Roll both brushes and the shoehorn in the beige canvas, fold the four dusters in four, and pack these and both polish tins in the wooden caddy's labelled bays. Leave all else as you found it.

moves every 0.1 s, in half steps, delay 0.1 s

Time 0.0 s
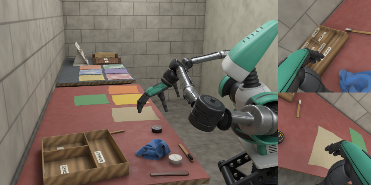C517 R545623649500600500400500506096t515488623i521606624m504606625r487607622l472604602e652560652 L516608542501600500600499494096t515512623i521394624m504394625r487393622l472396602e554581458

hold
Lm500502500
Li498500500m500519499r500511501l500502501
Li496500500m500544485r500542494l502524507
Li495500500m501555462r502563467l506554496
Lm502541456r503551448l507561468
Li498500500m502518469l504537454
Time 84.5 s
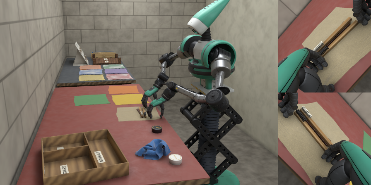C517 R520660705500600500409500459044t515516625i521575626m504575625r487575622l472577609e554595798 L527660659500600500600500490045t515485624i521425625m504425625r488425622l472423609e600611584

Rt501515498i500493499m500497499r500494500l500494500 Lt503465491i499516497m500508498
R500504500t500504500i500498500m500499500r500499500l500499500 L500504500t503468489i499516496m500510497r500504500l500504500
R500504500t501510498i500495499m500497499r500497500l500497500 Lt501486496i500510498m500508499r500506500l500506500
Rt500497500i500502500m500500501r500503500l500503500 L498502500t498526507i501486503m500494502r500496500l501496500
R500500500t500496500i500502500 L500500500t497533508i501483503
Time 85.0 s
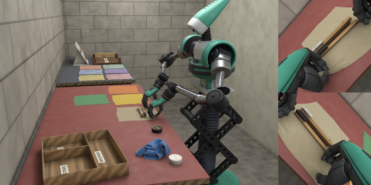C517 R520660705500600500409500459032t515524624i521570625m504572625r487571622l472573610e554596798 L527661659499600500600501490001t517454617i521440623m504436623r488433621l472431609e600611584

Rt499494501 Lt498528506i500481503m500490502
Rt500495501m500501500 Lt499511501i500487501m500495501l500498500
Rt500498501 Lt500506500i500499500m500499500
Li500504500
Lt500504501i500506500m500501500
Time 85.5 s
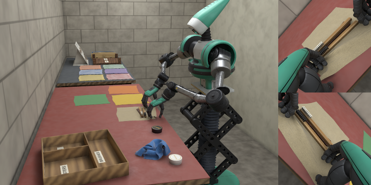C517 R520660705500600500409500459038t515520625i521573625m504573625r487574622l472576609e554595798 L527660659499600501600501490042t515480624i521422626m504426625r487426621l473424609e600611584

Li500505500
Li500504500
Rt500499500 Lt500502501
Rt500501500m500499500r500499500
Rt500504499r500495500l500495500 Lt500498500i500502500m500501500r500504500l500504500
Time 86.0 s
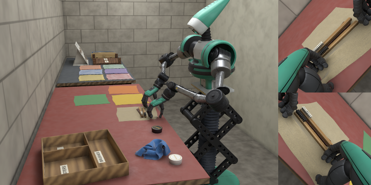C517 R520660705500600500409500459038t515520625i521573625m504573625r487574622l472576609e554595798 L527660659500600501600500490038t515480625i521428626m504427625r487426621l473424609e600611584

R500504500t500509499i500497500m500498500r500494500l500494500 Lt501492498i500505499m500503499r500507500l500507500
Rt500503500i500499500m500499500r500497500l500497500 Lt501484496i500509498m500505499r500507500l500507500
Rt501511498i500495499m500497499r500498500l500497500 L500504498t502476494i499512497m500507499
R498504500t502518495i500490498m500494498r500497500l500497500 L498502500r500503500l500502500
L498502500t499510503i500494502m500498501r500497500l500497500
